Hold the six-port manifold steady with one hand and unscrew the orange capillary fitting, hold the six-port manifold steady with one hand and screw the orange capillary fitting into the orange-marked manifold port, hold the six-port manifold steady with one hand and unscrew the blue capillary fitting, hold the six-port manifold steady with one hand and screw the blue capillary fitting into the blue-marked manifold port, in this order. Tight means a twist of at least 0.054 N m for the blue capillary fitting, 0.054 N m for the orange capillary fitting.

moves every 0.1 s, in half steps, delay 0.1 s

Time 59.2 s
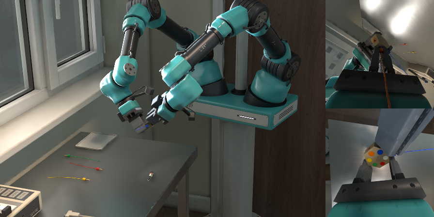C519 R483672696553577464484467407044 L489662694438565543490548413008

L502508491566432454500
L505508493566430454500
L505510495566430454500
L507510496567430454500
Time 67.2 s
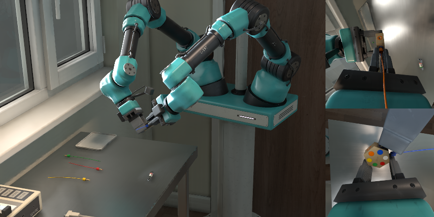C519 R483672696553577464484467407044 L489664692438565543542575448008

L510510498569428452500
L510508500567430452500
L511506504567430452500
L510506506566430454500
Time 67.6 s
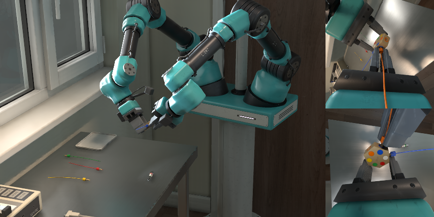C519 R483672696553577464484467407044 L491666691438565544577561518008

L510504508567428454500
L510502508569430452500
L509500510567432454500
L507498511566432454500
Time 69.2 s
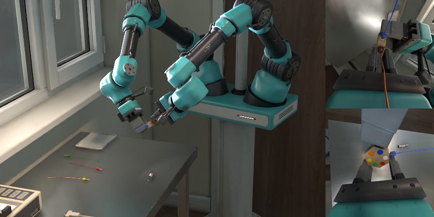C519 R483672696553577464484468407044 L493664698438565543443424532015

hold
L503504497473528518500
L505508495447554537500
L505510493436566543500
L502508491434568544500
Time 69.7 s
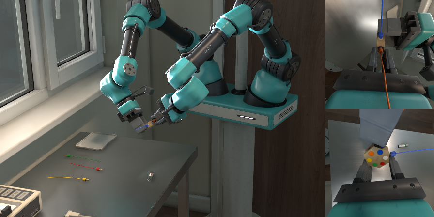C519 R483672696553577464484468407044 L494665697438565543462426556015

L502508489434568546500
L500506490436566545500
L497506488434568546500
L495504489434568546500
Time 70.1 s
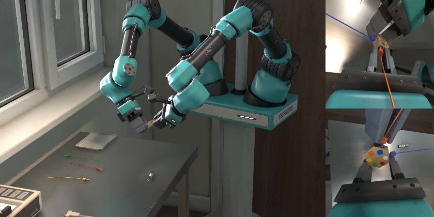C519 R483672696553577464484468407044 L494666695438565543521461590015

L493502489433570546500
L491498490433570546500
L490496492433570546500
L490494494431570548500
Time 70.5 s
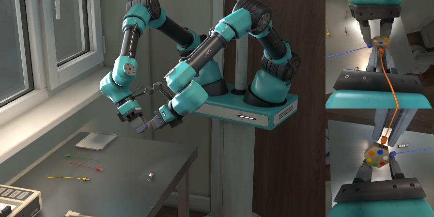C519 R483672696553577464484468407044 L493667693438565543569519570015

L489494496433570548500
L489494496434570546500
L490492500433570546500
L492490502433568546500
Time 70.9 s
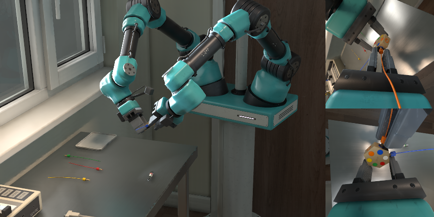C519 R483672696553577464484468407044 L490665692438565544574567506015

L495490503433570546500
L495490505433570546500
L496490509434568546500
L498492511434568546500
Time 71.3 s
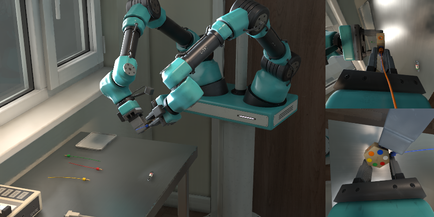C519 R483672696553577464484468407044 L489663692438565544533572439015

L500494510436566545500
L500494510436566543500
L503496512434568546500
L505498511434568546500
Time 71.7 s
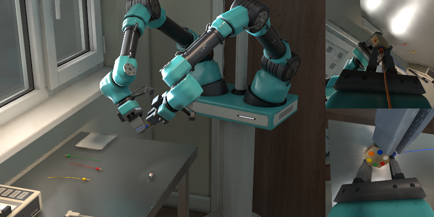C519 R483672696553577464484468407044 L489662694438565543474535410015

L508500508436566545500
L509500510434568546500
L510504508436566543500
L510506506434566544500
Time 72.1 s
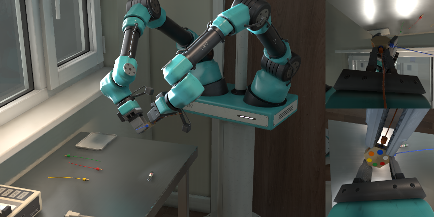C519 R483672696553577464484468407044 L490661697438565544430478433015

L509506504438564543500
L507504503454548533500
L504504501471530519485
L502502500488514509500
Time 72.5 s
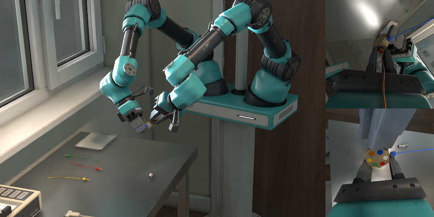C519 R483672696553577464484468407044 L492663698438565543424437486015

hold
hold
hold
hold
L496496499527472482500
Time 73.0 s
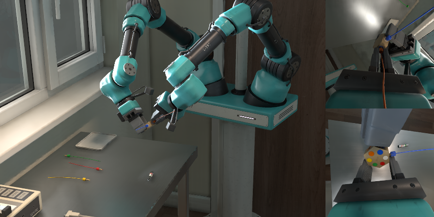C519 R483672696553577464484468407044 L492663698438565543426433494008

L491492498553444463500
L491494496564434457500
L490496494564434457500
L492498492566432454500
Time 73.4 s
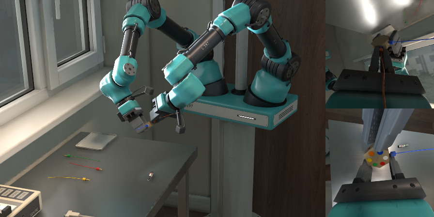C519 R483672696553577464484468407044 L491662697438565543425465444008

L491498490566432454500
L493500489566432454500
L495502489564432457500
L497504488564432457500
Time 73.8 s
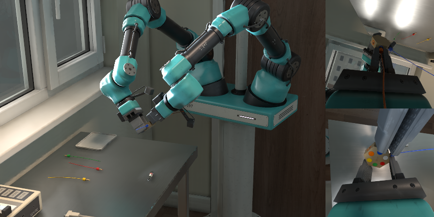C519 R483672696553577464484467407044 L489662695438565544461523411008

L498506490564432455500
L500506490566432454500
L502508491566432454500
L505510493566432454500
